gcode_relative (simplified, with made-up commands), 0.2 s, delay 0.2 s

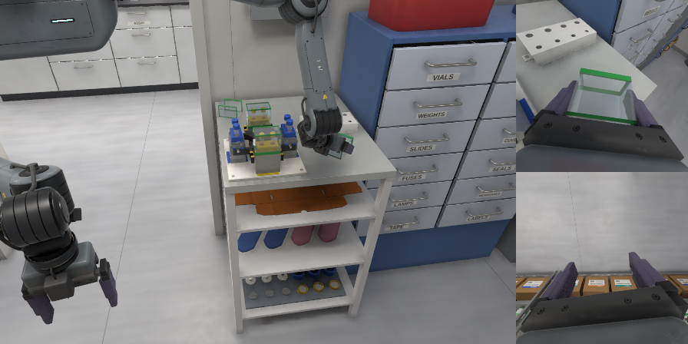R 463 14 132, 0 0 -100, 0 100 0, 94. L 54 736 75, -45 69 -57, 84 54 -1, 83. Base. Camera 904 200 679, -77 24 -59, 31 95 -1

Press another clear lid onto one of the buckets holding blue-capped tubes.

T2 G91 G1 X-4.8 Y-39.4 Z36.5 A-9.4 B-5.1 C-4.6 S73.3
